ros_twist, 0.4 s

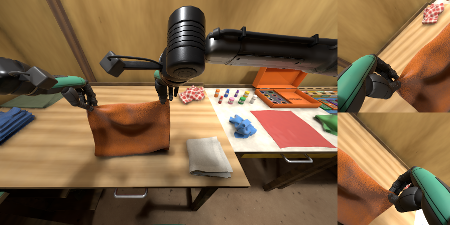R 458 19 1053, 15 3 -99, 97 20 16, 0, tips 16 45 122, 19 61 125, 4 59 125, -13 55 122, -28 57 109. L 454 260 1031, 14 -3 -99, -97 21 -14, 0, tips 19 -43 123, 21 -59 127, 3 -53 125, -13 -47 122, -28 -50 109. Base. Head 0 32. Camera 164 0 1262, 75 0 -66, 0 -100 0

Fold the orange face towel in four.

right_twist: {linear: {x: 0.057, y: 0.000, z: -0.044}, angular: {x: -0.01, y: 0.08, z: -0.09}}
right_gripper: {position: 0.000}
right_thumb: {thumb_x: 0.000, thumb_y: 0.000, thumb_z: 0.000}
right_index: {index_x: 0.000, index_y: 0.000, index_z: 0.000}
right_middle: {middle_x: 0.000, middle_y: 0.000, middle_z: 0.000}
right_ring: {ring_x: 0.000, ring_y: 0.000, ring_z: 0.000}
right_little: {little_x: 0.000, little_y: 0.000, little_z: 0.000}
left_twist: {linear: {x: 0.055, y: 0.000, z: -0.044}, angular: {x: 0.03, y: 0.09, z: 0.08}}
left_gripper: {position: 0.000}
left_thumb: {thumb_x: 0.000, thumb_y: 0.000, thumb_z: 0.000}
left_index: {index_x: 0.000, index_y: 0.000, index_z: 0.000}
left_middle: {middle_x: 0.000, middle_y: 0.000, middle_z: 0.000}
left_ring: {ring_x: 0.000, ring_y: 0.000, ring_z: 0.000}
left_little: {little_x: 0.000, little_y: 0.000, little_z: 0.000}
cmd_vel: {linear: {x: 0.000, y: 0.000}, angular: {z: 0.000}}
head: {pan: 0.00, tilt: 0.00}
